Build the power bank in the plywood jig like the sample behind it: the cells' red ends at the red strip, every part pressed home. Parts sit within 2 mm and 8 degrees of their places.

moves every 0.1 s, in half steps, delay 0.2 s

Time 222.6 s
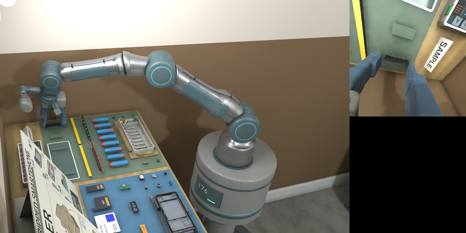C533 R401732570481596520408489461059e508656567

R504496500
hold
hold
R502498501499500502495
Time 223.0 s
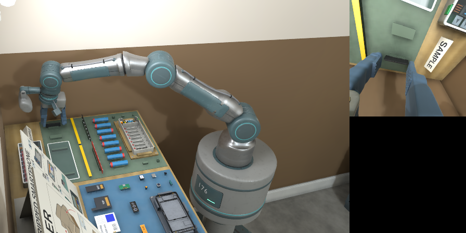C533 R401732570481596520408490462055e508656567

R502498501499500502495
hold
hold
R503494499
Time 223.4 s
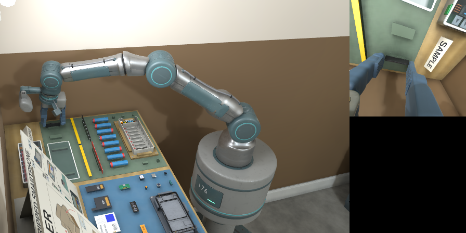C533 R401732570480596519408489462054e508656567

R503490499
R504476501
R504464501
R504458501
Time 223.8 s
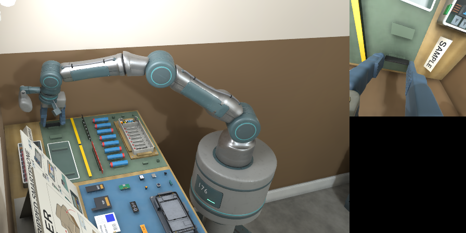C533 R401731570480596519408489462054e508655567

R508460501
R529472507501500498500
R556482515
R583486525501500498500
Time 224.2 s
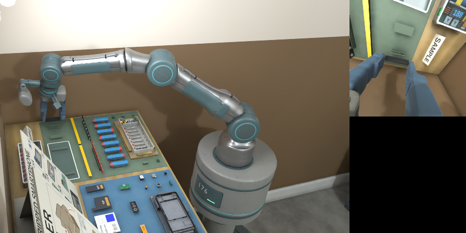C533 R402723570480596519408489462054e511651568

R600486529
R608490530501502496500
R608492531
R606496529501502496500
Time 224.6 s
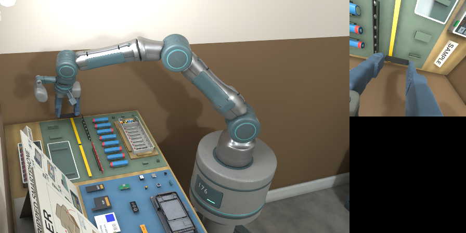C533 R417721575481596520408489462054e522637570

R608496530501502496500
R608498532
R608502532501502496500
R606506531500502494500
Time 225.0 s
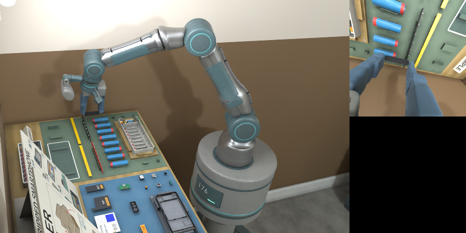C533 R443720582483596521408491463054e544620574

R602506529
R586506526501502496500
R568504519
R546502513
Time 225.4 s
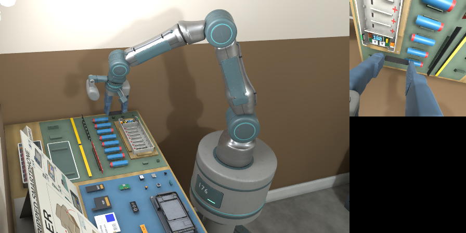C533 R462722588485597521407493464054e556614576

R533500508
R518500504501500498500
R506500500
hold
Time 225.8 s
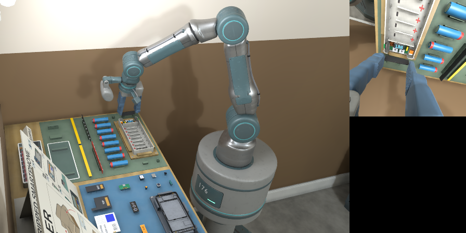C533 R474723591486596522407494464054e564611576

R502498501
hold
hold
R503498499
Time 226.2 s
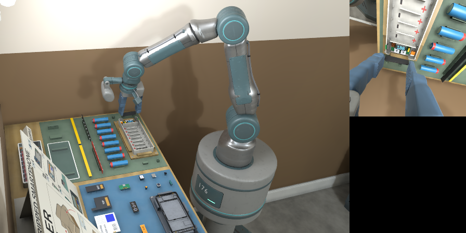C533 R474723592486597522407495464054e564611576

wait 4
R503504499
R503512499502500501500
R503514499
R503510499
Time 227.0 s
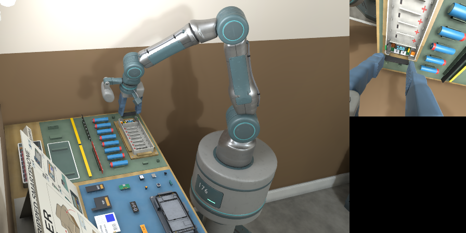C533 R474724591486596523407495464054e564612576

R502504501
R499500502
hold
hold
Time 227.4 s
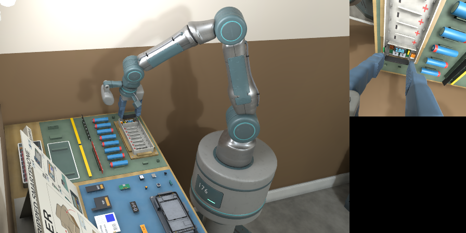C533 R474727591486596523407495464054e562612576

R502500501
R502502501
R502502501500496500500
R503500499500490500500
R503500499
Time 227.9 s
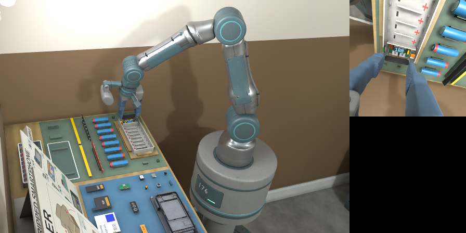C533 R473727592486596523407495464054e561612576

hold
R504500500498500506500
R504500500495500511500
R504498500496500509500
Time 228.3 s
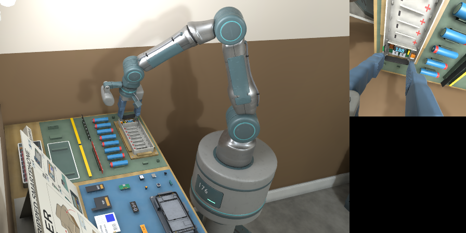C533 R473727591486596523408496460054e562612576

hold
R502500501
hold
hold
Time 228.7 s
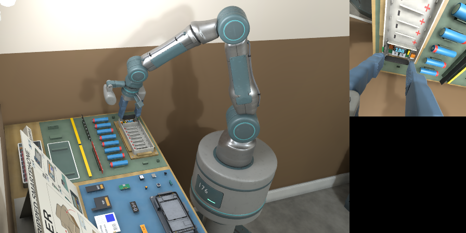C533 R473727591481596521409490460054e564611577

hold
R502500501499502502500
R502502501
hold
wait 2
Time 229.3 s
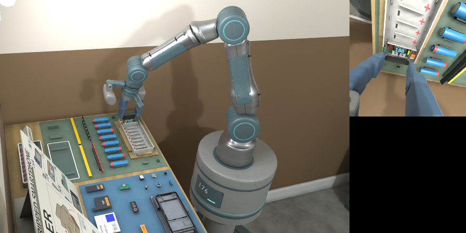C533 R473727592481596521408490461054e564611577

hold
hold
hold
hold
R502504501499500504500
R502506501
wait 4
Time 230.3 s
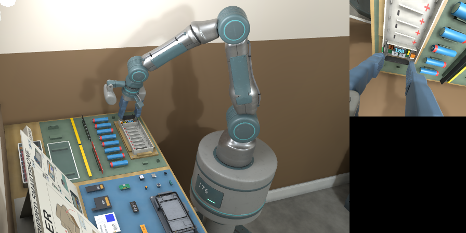C533 R473728592480596520409489461054e564611577

hold
hold
R502502501
R502500501499500502510
R503498499499500502504
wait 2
R504494501
R504480501
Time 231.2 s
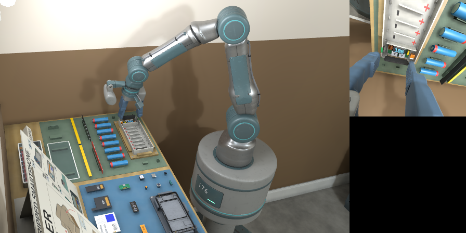C533 R473728591480596520409489461058e565611577

R502468501
R503474499
hold
hold
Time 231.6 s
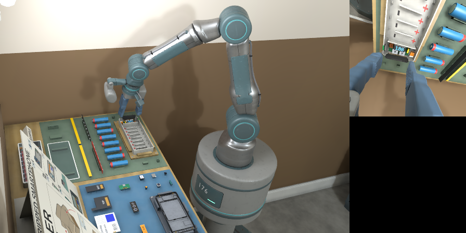C533 R473724592479596520409488461058e567611577

R502498501
hold
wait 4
R522500504488502487481
R540504507474502473500
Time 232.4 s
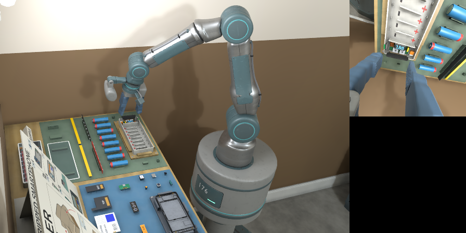C533 R473724592479596520409488461058e567610577

R542510508470500471500
R535510503475498477500
R522506500486498486500
R509500499
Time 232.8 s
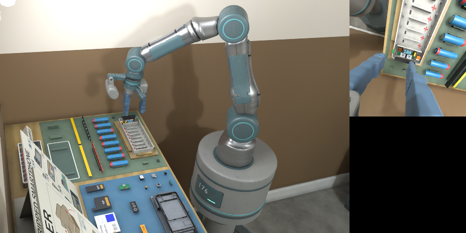C533 R480725593496600504407497463039e563612580

R504502500
R504506502
R502512501
R502518501
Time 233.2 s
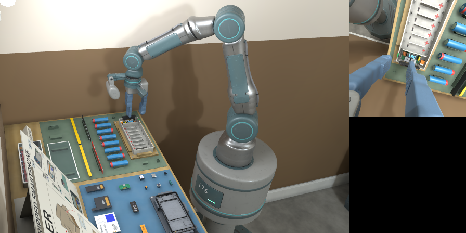C533 R482726593500600500407500462039e562612581

R502524501
R503524499
R503524499
R503530499
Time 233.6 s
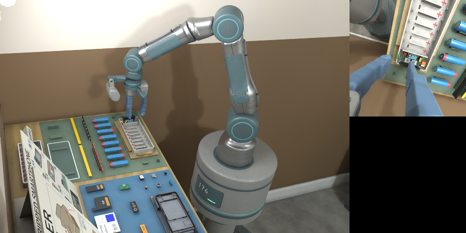C533 R482729593500600500407500462039e561613581

hold
R502530501
hold
hold
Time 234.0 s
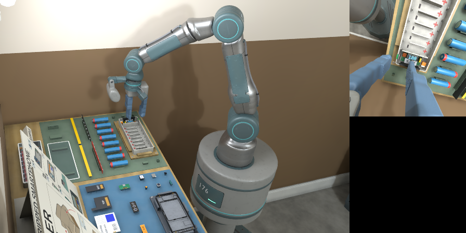C533 R482729593499600500407499462039e561613581

hold
R502516501
R502500501
R502486501
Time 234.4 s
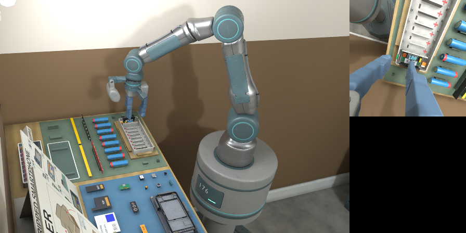C533 R482729593499600500407499462039e561613581

R501472498500496500472
R496472488498480504500
R489484476498460506500
R477492465497440507500
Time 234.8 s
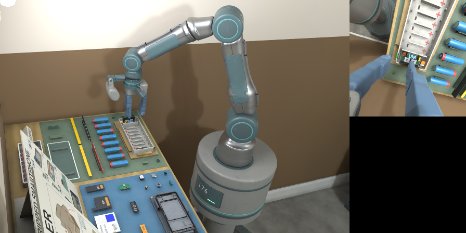C533 R481726593500600500409500459038e563612581

R472492458493426508500
R470490454492420507500
R470490454491420505500
R470492453489420505500
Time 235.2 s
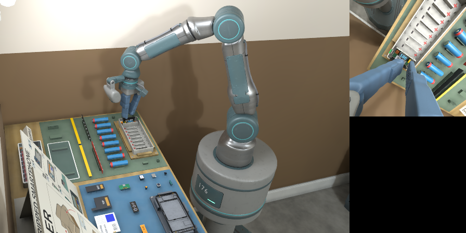C533 R477724586496600496431494428011e561612580

R473492453488420504500
R473494454488420502500
R474494453490420502500
R474494454490420500500
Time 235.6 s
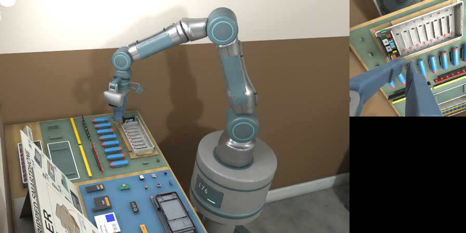C533 R470723576498599487485487402011e555615579

R474494454490420497500
R474496456489420495500
R475498455489418495500
R476498457492420494500
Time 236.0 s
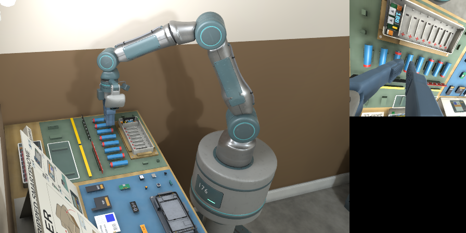C533 R463722564511598482549479415011e541622576

R476498458494420492500
R475500459495420491500
R475502459497420490500
R474502459498420490500
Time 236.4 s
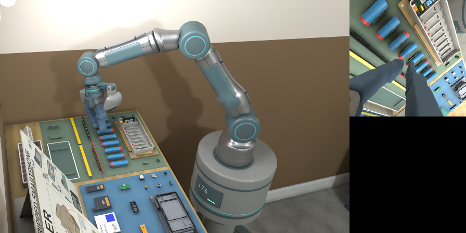C533 R458722556524596486584472453011e532628572

R473502461500422492500
R478500469499436492500
R486498477500450494500
R491500486501466496500
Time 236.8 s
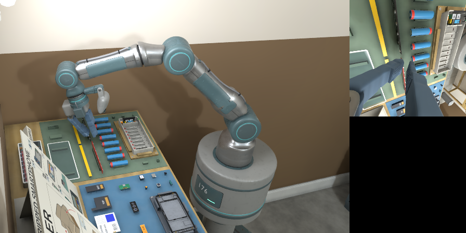C533 R451723547535594503593465508011e520640562

R495500488501478498500
R498498495500488500500
hold
hold
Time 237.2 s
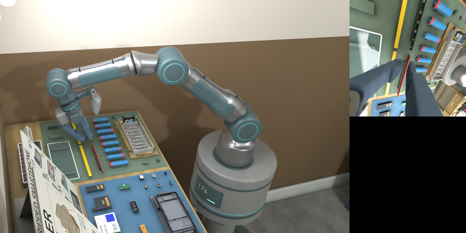C533 R448724543536592514586461533011e516646557

hold
hold
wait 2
R525522508
R542544513
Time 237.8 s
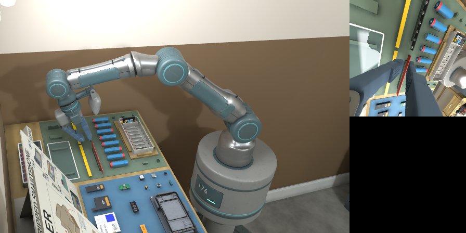C533 R448723543536592514585461535011e516647557

R537544511
R516534504
R504524502
R502514501
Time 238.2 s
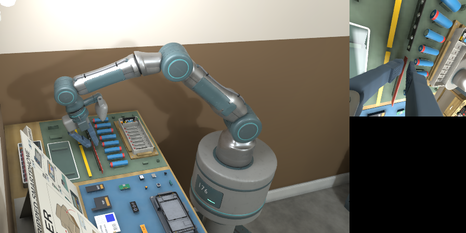C533 R454732545536592514585461535011e519643558

hold
hold
hold
R503498499502500501488
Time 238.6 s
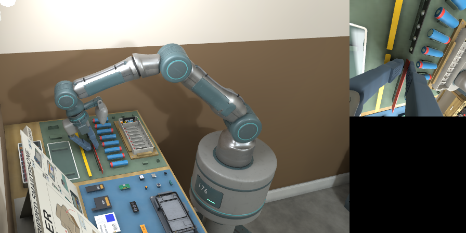C533 R454735545536592514585461535011e518643558

hold
R503498499500500500500
hold
hold
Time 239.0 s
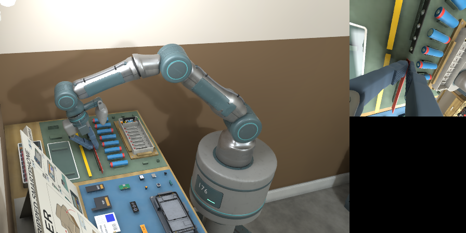C533 R454735545536592515585461535002e518643557

hold
R502492501
R502488501
R503476499
R503464499
R503460499
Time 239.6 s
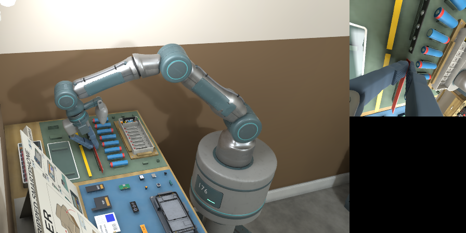C533 R454734545536592515585461535001e519643558

R505462504
R517472518
R529482534
R544488550503500499500
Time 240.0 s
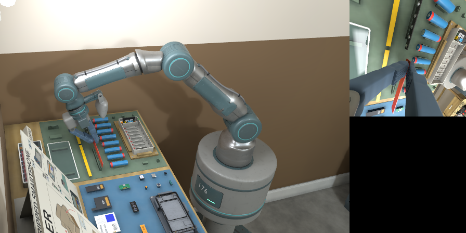C533 R454727545536592515585461535001e520641558

R551488562
R555490566504500502500
R555492566
R555496566504500500500
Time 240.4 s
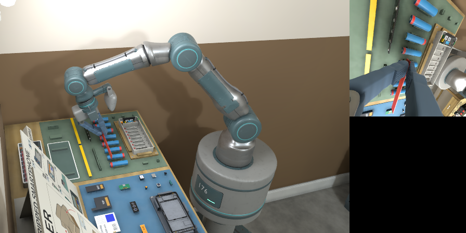C533 R462724555536592516585461535001e527633563

R554500565504500500500
R545502555
R535500542
R524500527
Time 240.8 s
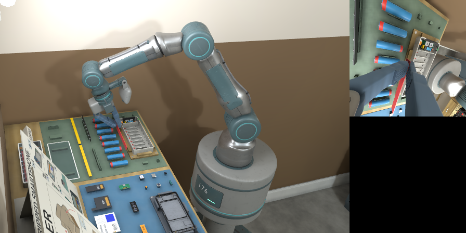C533 R473724570535592518586461533001e537625569

R518502518502500501500
R511504509
R506508502
hold
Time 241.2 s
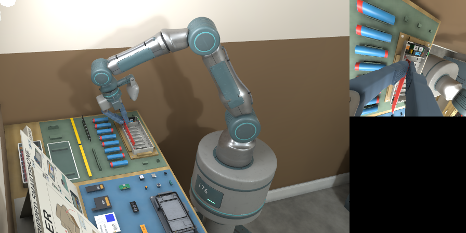C533 R479725577535592518586461533001e541622572

hold
hold
hold
hold
hold
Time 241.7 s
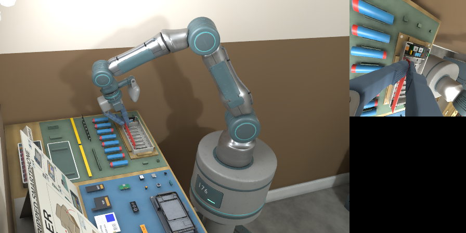C533 R479726577535592518586461533001e541622572

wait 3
R502508501502500496500
R500518500504500495500
R501518498
R503508499
R502502501
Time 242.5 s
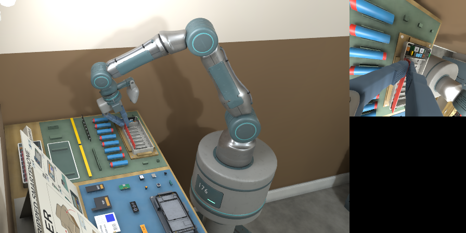C533 R479729577537591520585458532001e538624571

R498498499
hold
hold
R503500499502500501500
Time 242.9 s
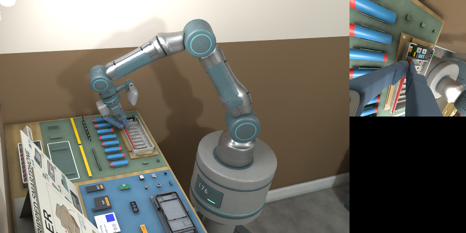C533 R479730577537591520585458532001e537624571

R503502499504500502500
R503502499504500502500
hold
R503496499
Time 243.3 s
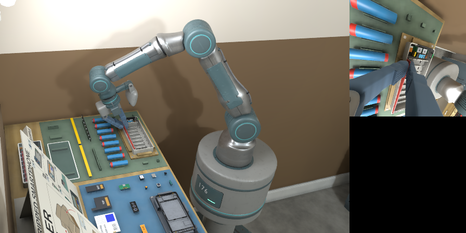C533 R478730577537590522585458532001e537625571

R503496497
R504498495
R504498495
hold
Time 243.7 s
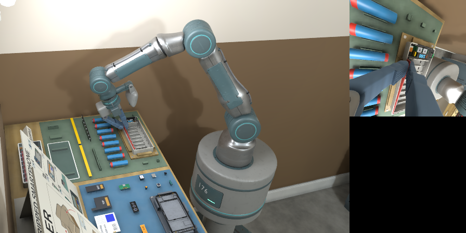C533 R479731576537590522585458532001e537625570

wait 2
R503496499500500500510
R503496499500500500507
R503498499
hold
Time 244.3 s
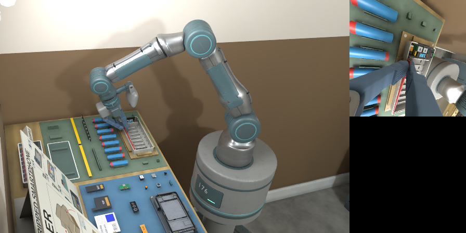C533 R479731576537590522585458532001e537624570

hold
hold
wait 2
R502488501
R502474501
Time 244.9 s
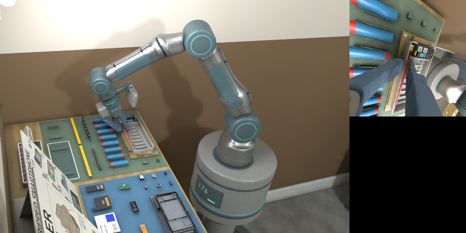C533 R479731576537590522585458532013e537625570

R506470485493500512500
R512480460481498531500
R519486443473498545500
R519488437469498550500
